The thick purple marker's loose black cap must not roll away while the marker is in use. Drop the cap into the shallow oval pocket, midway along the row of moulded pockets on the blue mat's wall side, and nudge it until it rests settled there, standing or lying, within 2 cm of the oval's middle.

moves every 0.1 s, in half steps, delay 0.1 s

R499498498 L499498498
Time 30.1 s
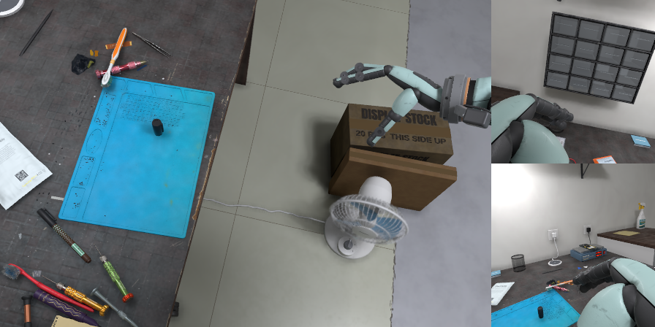C563 R549635339426562474456484588080t513490603i518589604m503590605e643622278 L443609231479556580597503523080t513510603i518411604m503411605e503633150

R499502498e507494505 L499502498e504510507
R500512500e520484517 L500514500e511530522
R500526500e525484523 L500530500e512550530
R500540500e523492524 L499542498e515564531
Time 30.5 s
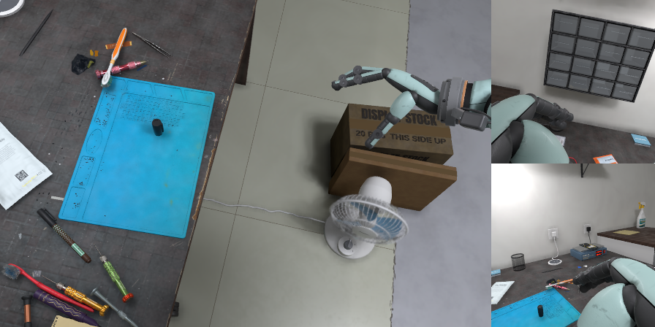C563 R548638339426562474456484588080t513490603i518589604m503590605e645620280 L443611231479556580597503523080t513510603i518411604m503411605e505636152

R500548500e517498521 L500550500e518568531
R499546498e511504517 L498546501500500500500e514562529
R499538498e507506514 L499540498e507554523
R499534498e506508513 L501536497e504552522
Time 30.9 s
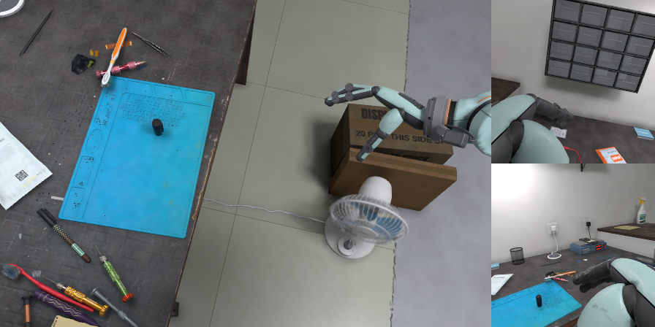C563 R548649339426562474456484588080t513490603i518589604m503590605e648620284 L443623231479556580597503523080t513510603i518411604m503411605e508650159

R501538497e503510512 L499538498e505554524
R501536497e502512508 L499538498e503554525
R500538500e500512509 L500538500e506554526
R499536498e497514508 L500536500e506552526
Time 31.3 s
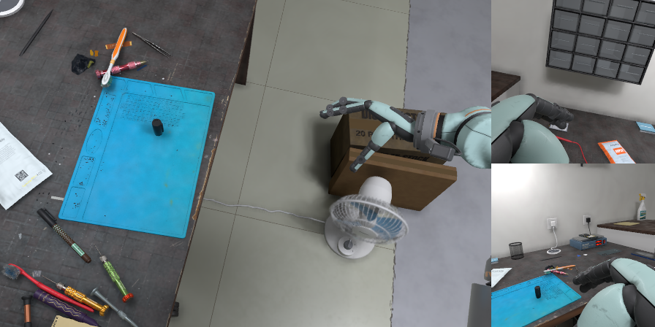C563 R548658339426562474456484588080t513490603i518589604m503590605e649622287 L443632231479556580597503523080t513510603i518411604m503411605e510662164

R501534497e496518502 L502534499e506552530
R501530497e494522496 L503530496e505552538
R502522499e494522492 L501520497e501546544
Re496514493 L502504499e505524542
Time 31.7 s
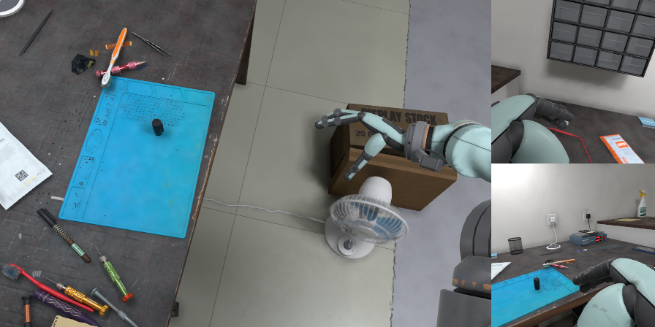C563 R548666339426562474456484588080t513490603i518589604m503590605e648626287 L443640231479556580597503523080t513510603i518411604m503411605e511674170

Le510506524
hold
L503500496
hold
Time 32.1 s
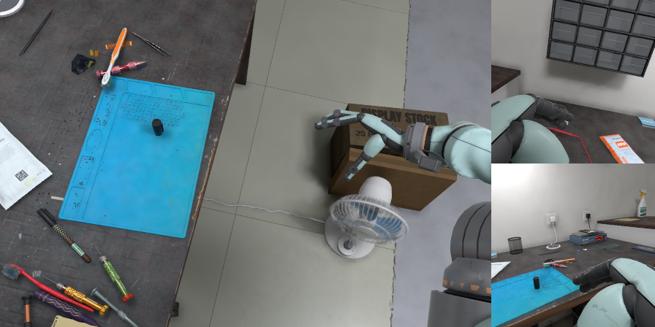C563 R549667339426562474456484588080t513490603i518589604m503590605e648628287 L443640231479556580597503523080t513510603i518411604m503411605e512676176

R499498498t500501501i500499501m500498500
R487504504498502501500t500507501i500493501m500493500e495510516
R470508510496506502500t500511501i500489501m500488500e487530524 Le500502500
R452512519496508502500t500508501m500494500e475564526
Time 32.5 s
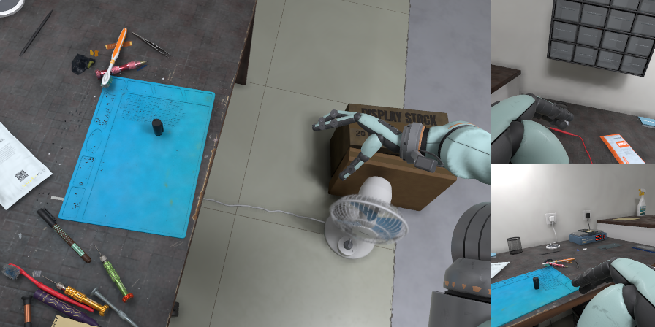C563 R546667340425561474457485589078t513494604i518583606m503585605e648628288 L443640231479556580597503523080t513510603i518411604m503411605e512676176

R440516527496510502500t500506500m500495500
R428518535495512503500m500497500
R420520537495512503500t500505500
R418520538495512503500t500501500
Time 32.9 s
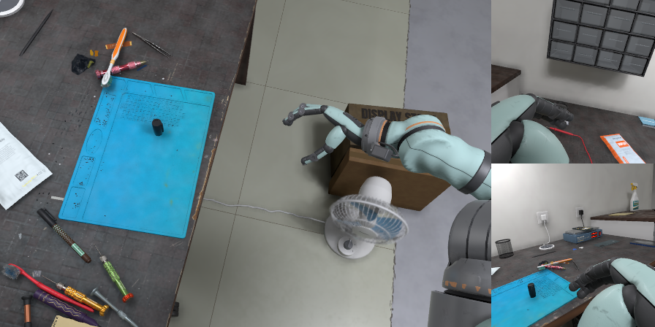C563 R532672347422559478464488592064t513502604i518578605m503578605e638648294 L443640231479556580597503523080t513510603i518411604m503411605e512677176

R420520537494514501500t500499500
R419520535494514501500
R417522536495512503500
R419524535495512503500
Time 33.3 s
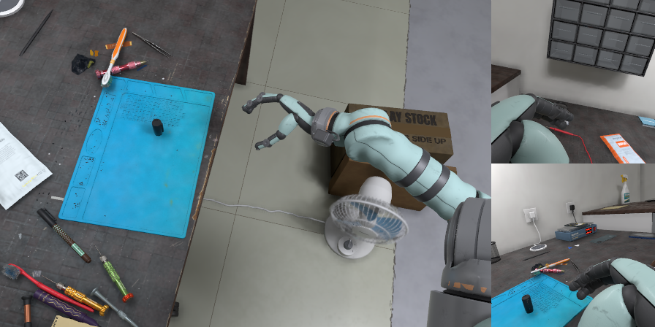C563 R513677356419556482473492596063t513502604i518578605m503577605e618668300 L443640231479556580597503523080t513510603i518411604m503411605e512677176

R418524533495512503500
R418526533495512503500
R420528532495512503500
R432526525495512503500
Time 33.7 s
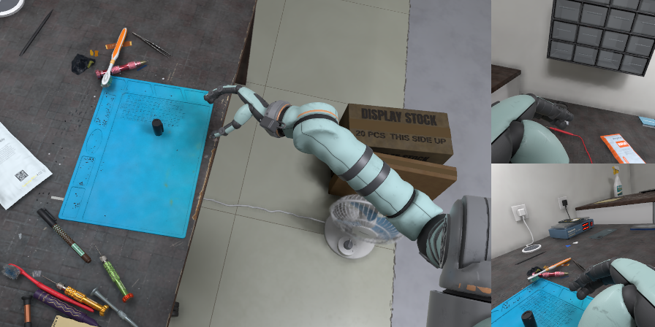C563 R495683364417554487481496598063t513501604i518578605m503577605e596678304 L443640231479556580597503523080t513510603i518411604m503411605e512677176

R446524517495510503500
R463520511496510502500
R477514507496508502500
R489506501
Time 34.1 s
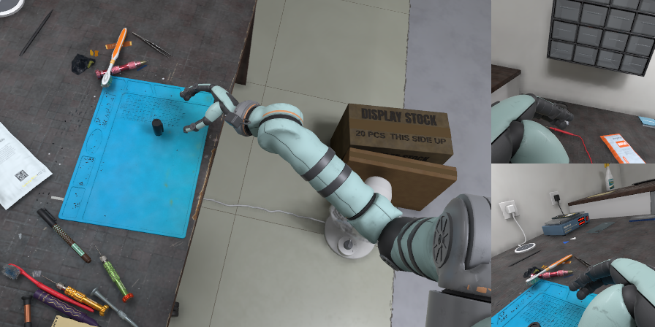C563 R484688369415552491489499599063t513501604i518578605m503577605e581682303 L443640231479556580597503523080t513510603i518411604m503411605e512677176

R497500499500502500500
hold
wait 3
R503496496
R505494496
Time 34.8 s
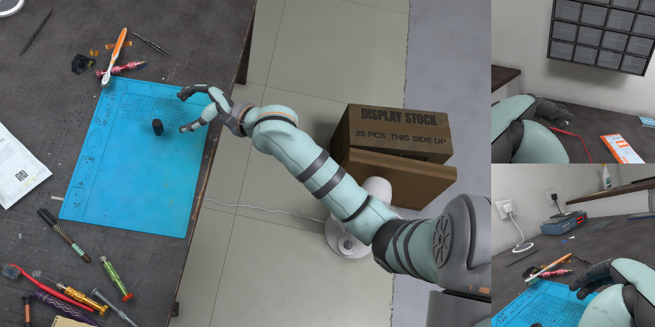C563 R482689369415551492490500600063t513501604i518578605m503577605e578682303 L443640231479556580597503523080t513510603i518411604m503411605e512677176

hold
hold
R499498498t500501500
R485512496t500506500i500494500m500494500
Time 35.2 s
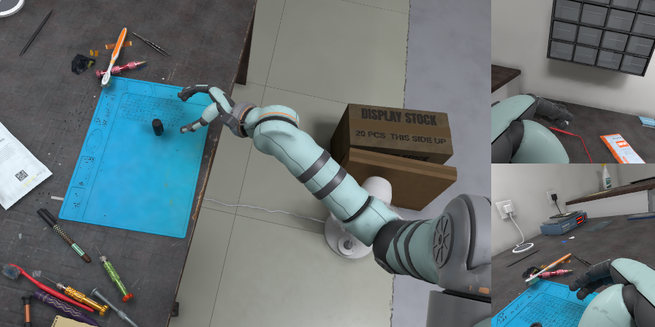C563 R483689369415551492490500600063t513501604i518578605m503577605e578682302 L443640231479556580597503523080t513510603i518411604m503411605e512677176

R471528496t500512500i500489500m500488500
R462536496t500507500i500493500m500492500
R460536495t500508500i500496500m500498500
R463530493t500501500i500498500m500498500
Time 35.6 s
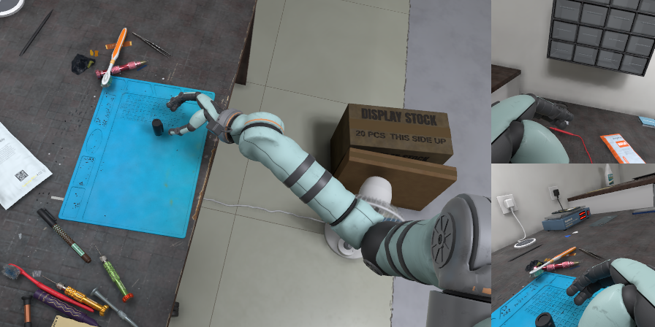C563 R476696369415551491490500600046t513510605i518569605m504568605e573683302 L443640231479556580597503523080t513510603i518411604m503411605e512677176

R471522494t500502500
R478514495t501512498i500490499m500494499
R485508496t500501500i500498500m500498500
Rt500507499i500495499m500497499
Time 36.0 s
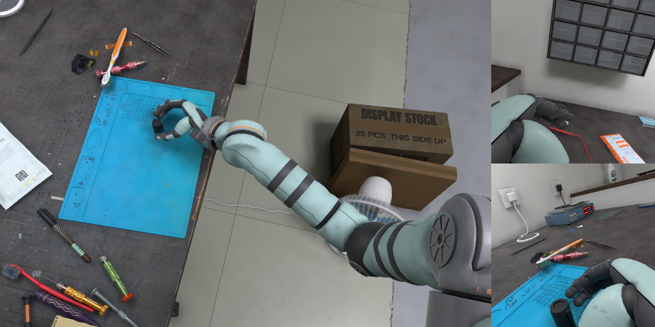C563 R469701368415551492490500600035t513517604i518564605m504565605e567683301 L443640231479556580597503523080t513510603i518411604m503411605e512677176

Rt499495500i500503500m500501500
Rt500496500
hold
Rt500502500i500498500m500498500
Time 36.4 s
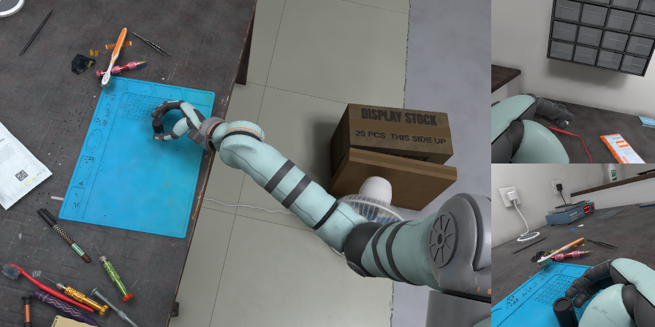C563 R469701368415551492490500600038t513514604i518565605m504565605e566683301 L443640231479556580597503523080t513510603i518411604m503411605e512677176

Rt500505500i500495500m500496500
hold
Rt500504500i500496500m500496500
Rt500503500i500496500m500496500
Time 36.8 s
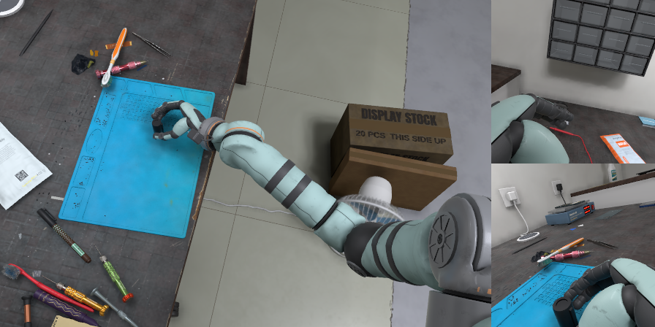C563 R469701368415551492490500600030t513518604i518561605m504562605e566683301 L443640231479556580597503523080t513510603i518411604m503411605e512677176

Rt500503500i500496500m500496500
Rt500503500i500496500m500496500
Rt500503500i500496500m500496500
Rt500503500i500496500m500496500
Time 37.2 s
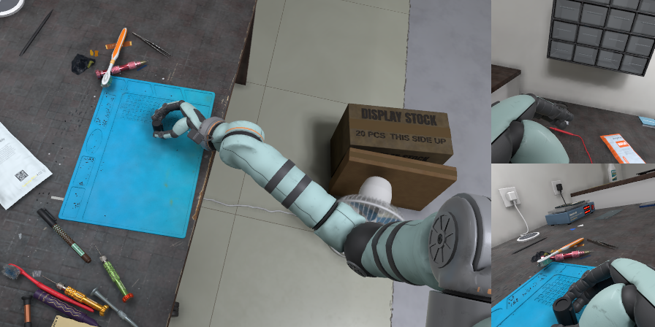C563 R469701368415551492490500600023t513521604i518556605m504557605e566683301 L443640231479556580597503523080t513510603i518411604m503411605e512677176

Rt500503500i500496500m500496500
Rt500503500i500496500m500496500
Rt499499500i500496500m500496500
Rt500501500i500499500m500501500
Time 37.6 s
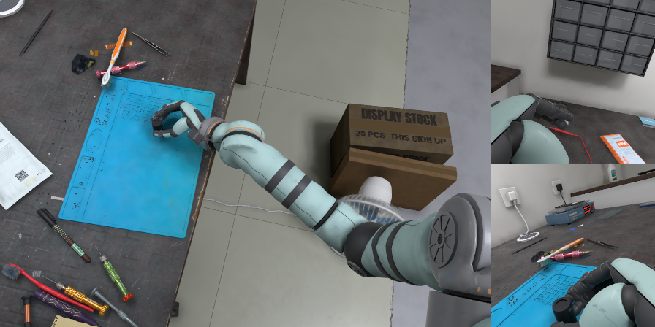C563 R469701368415551492490500600017t513523604i518552605m504553605e566683301 L443640231479556580597503523080t513510603i518411604m503411605e512677176

Rt500506499i500498499m500500499
R501494497t500508498
R497484499t500508498i500496499m500498499
R492472497m500497500
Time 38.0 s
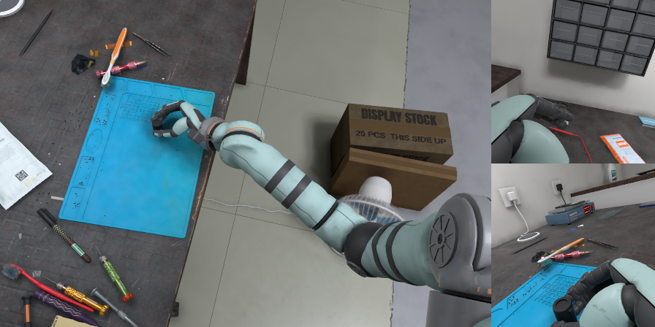C563 R469701368415551492490500600016t513524604i518552605m504553605e566683301 L443640231479556580597503523080t513510603i518411604m503411605e512677176

R479462493499498498500
R462456490499496498500
R439464485501496497500m500497499
R421476481501496497500
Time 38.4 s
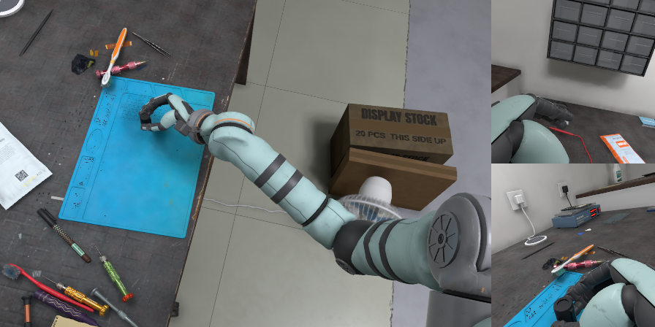C563 R462693367415552490488500599015t513524604i518552605m503553605e561682302 L443640231479556580597503523080t513510603i518411604m503411605e512677176

R417490481502496499500
R421502481502496499500
R434508483499496498500
R451510486499496498500
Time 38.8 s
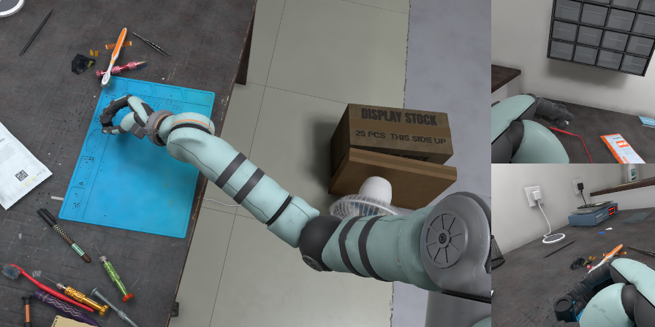C563 R444693363416553487485500599015t513524604i518552605m503553605e546679302 L443640231479556580597503523080t513510603i518411604m503411605e512677176

R469510491
R481508494502498499500
R492502497
hold
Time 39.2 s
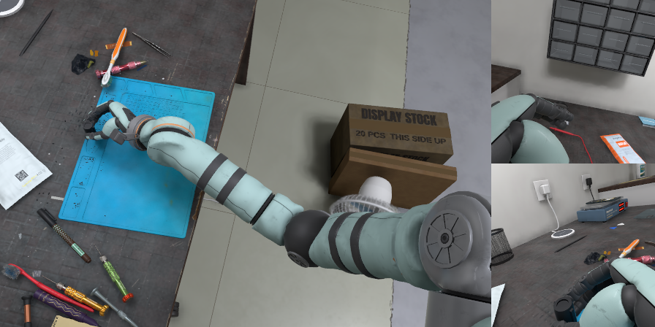C563 R437696361417554486483500599015t513524604i518552605m503553605e539676303 L443640231479556580597503523080t513510603i518411604m503411605e512677176

hold
R501496497
R501498497
R503506496
R505514496
R503518496502500499500
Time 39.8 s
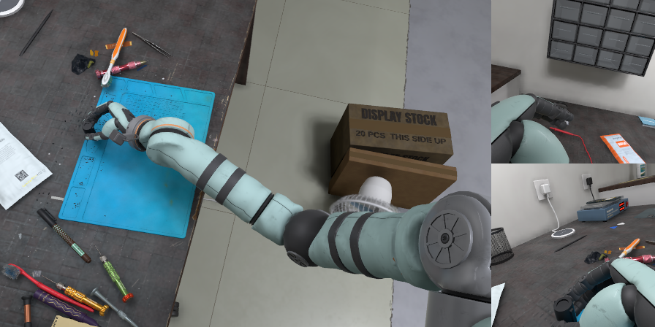C563 R437697361417554486483500599015t513524604i518552605m503553605e539676303 L443640231479556580597503523080t513510603i518411604m503411605e512677176

R503516496t501506499
R503510496
R501504497
hold
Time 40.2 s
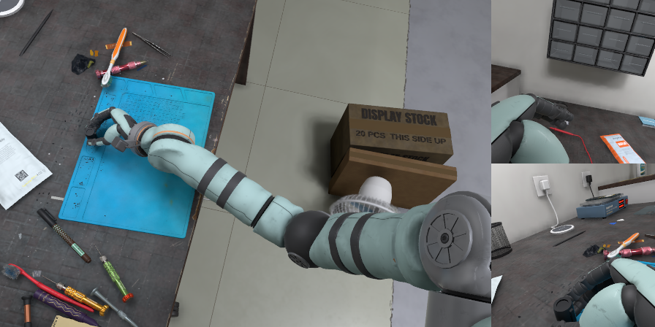C563 R437701361417555486483499599015t513524604i518552605m503552605e539676303 L443640231479556580597503523080t513510603i518411604m503411605e512677176

R502498499
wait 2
Rt500505499i499497499m500498499
Rt500502500i500499500m500499500
Rt500499500i500501500m500501500
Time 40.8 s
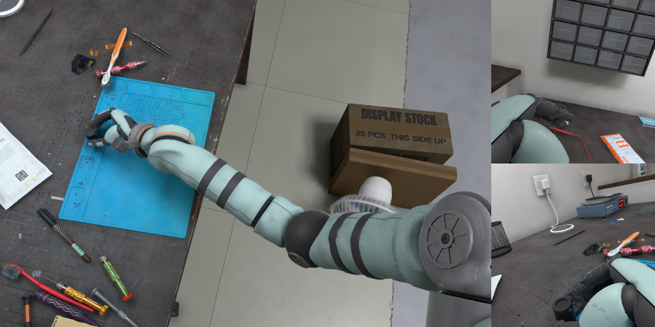C563 R437701361417555486483499599015t514524604i518552605m503552605e539676303 L443640231479556580597503523080t513510603i518411604m503411605e512677176

Rt500499500i500502500m500502500
Rt500498500i500502500m500503500
Rt500498500i500503500m500503500
R506492499t500495500i500507500m500506500
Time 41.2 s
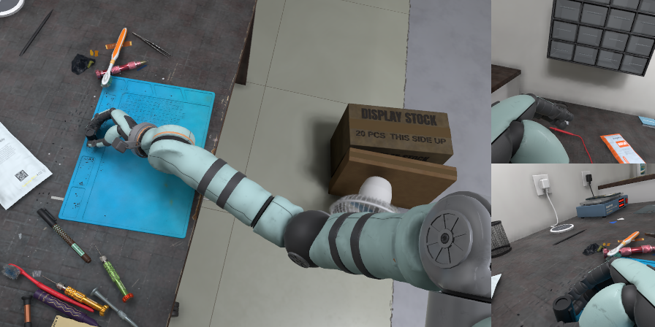C563 R437702361418555486483499599020t514522605i518554605m503554605e539676303 L443640231479556580597503523080t513510603i518411604m503411605e512677176

R513486500t499490500i500512500m500511500
R521480501t499485500i500516500m500515500
R528472502t499482500i500518500m500516500
R540464505t500482500i500518500m500518500
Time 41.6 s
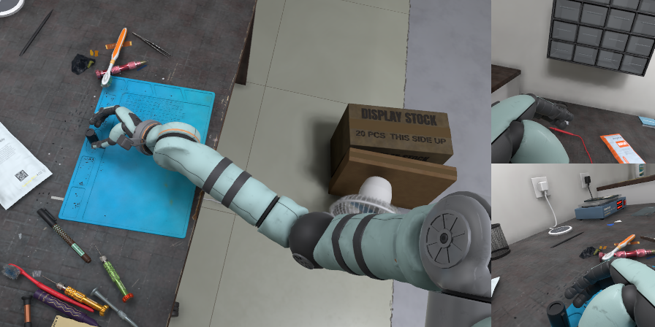C563 R440699361418555486483499599044t513511605i518568606m503567605e542677303 L443640231479556580597503523080t513510603i518411604m503411605e512677176

R546454507t500482498i500517499m500519500
R548446508i500512498m500515500
R550444507
R543448506i500503499
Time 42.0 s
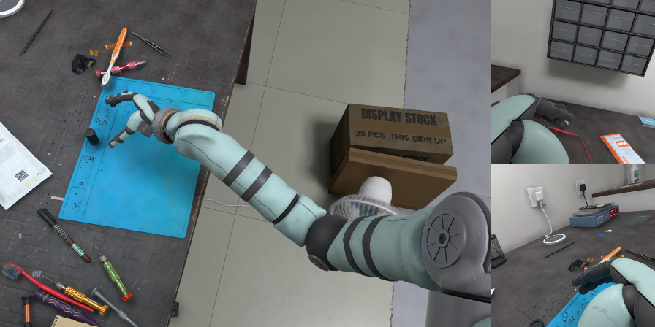C563 R450689363418555486483499599080t513491603i518587605m503588606e549680303 L443640231479556580597503523080t513510603i518411604m503411605e512677176

R533456504
R526468503e517500512
R519476502
R511486499
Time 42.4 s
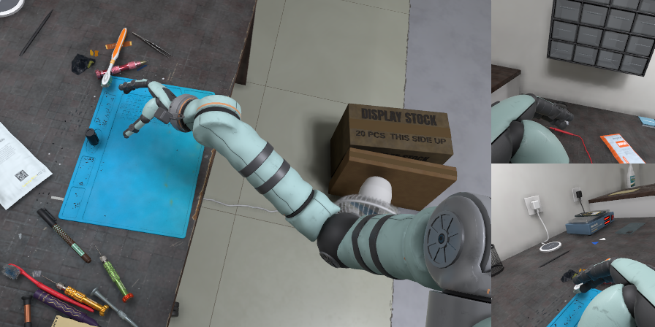C563 R457681364418555486483499599080t513490603i518589604m503590605e554680304 L443640231479556580597503523080t513510603i518411604m503411605e512677176

R504492498
hold
hold
hold
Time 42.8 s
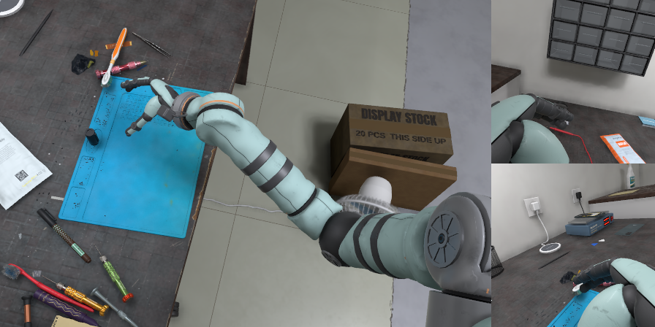C563 R458680364418555486483499599080t513490603i518589604m503590605e555680305 L443640231479556580597503523080t513510603i518411604m503411605e512677176

hold
hold
hold
hold
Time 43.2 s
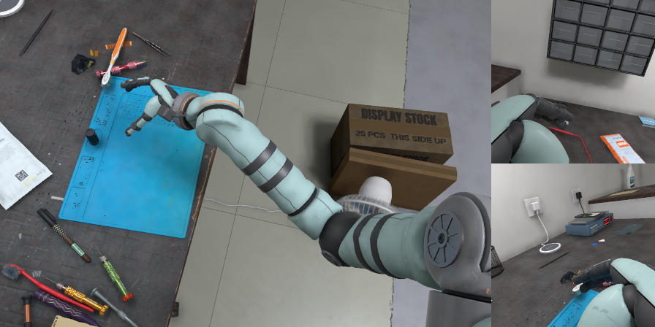C563 R458680364417555486483499599080t513490603i518589604m503590605e555680305 L443640231479556580597503523080t513510603i518411604m503411605e512677176

hold
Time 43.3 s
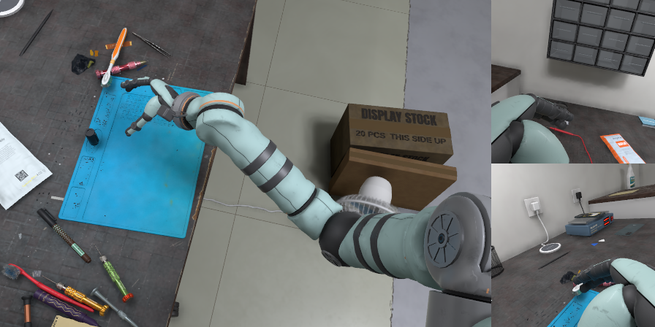C563 R458680364417555486483499599080t513490603i518589604m503590605e555680305 L443640231479556580597503523080t513510603i518411604m503411605e512677176

hold
hold
hold
hold
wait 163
done
